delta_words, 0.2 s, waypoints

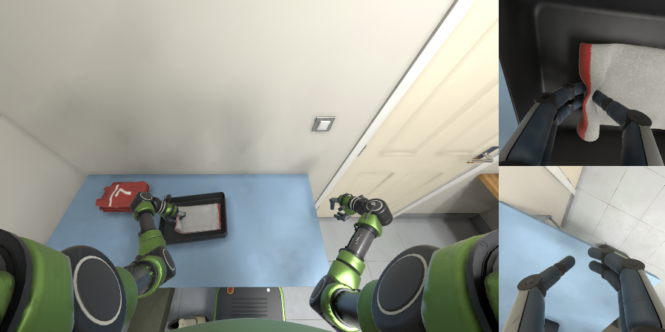R 414 838 338, -5 99 13, 50 14 -86, 19, tips 0 -19 145, 12 17 146, -12 17 147. L -389 955 343, 3 100 0, 99 -3 12, 6, tips 0 22 144, 12 -1 146, -12 -1 146. Base. Head 0 54. Camera 1820, 0 81 59, 100 0 0

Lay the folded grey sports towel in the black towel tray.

R right 1 tipaway 0 close 1t500500500i500501500m500500500 L left 1 down 1 tipaway 0 close 5t500491497i500501497m500501497 B500500500
